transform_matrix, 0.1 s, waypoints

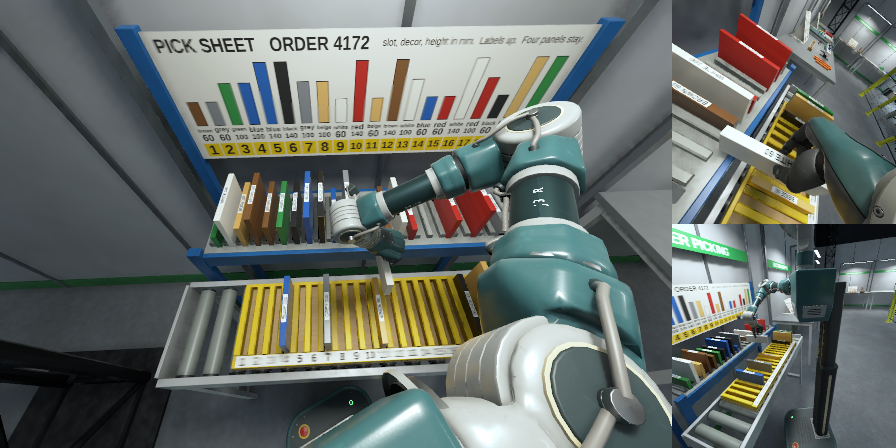R 377 -304 1002, 11 -6 -99, -39 -92 1, 3, tips 15 34 124, 16 60 125, 6 45 63, -10 41 57, -22 41 51. Base. Head -26 52. Camera 121 -38 1577, 55 -27 -79, -44 -90 0
matrix: 0.913 -0.393 0.110 0.377 -0.389 -0.919 -0.055 -0.304 0.123 0.007 -0.992 1.002; gripper: 0.003; thumb: 0.015 0.034 0.124; index: 0.016 0.060 0.125; middle: 0.006 0.045 0.063; ring: -0.010 0.041 0.057; little: -0.022 0.041 0.051
base: 0.000 0.000 0.000
head: -0.455 0.909

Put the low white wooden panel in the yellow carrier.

matrix: 0.903 -0.400 0.158 0.324 -0.394 -0.917 -0.065 -0.246 0.171 -0.003 -0.985 0.956; gripper: 0.000; thumb: 0.020 0.071 0.104; index: 0.024 0.023 0.104; ring: -0.010 0.043 0.056; little: -0.022 0.042 0.051
head: -0.452 0.907
